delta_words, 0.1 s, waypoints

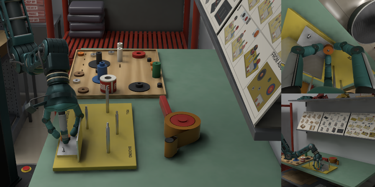R -211 649 1049, 5 100 -2, -19 3 98, 32, tips 0 -23 151, 22 13 152, -22 13 152. Base. Camera 688, 0 44 90, 100 -1 0

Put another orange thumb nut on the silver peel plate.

R right 6 up 58 away 3 tipaway 0 open 4t500497501i501501500m499501500 B500500499
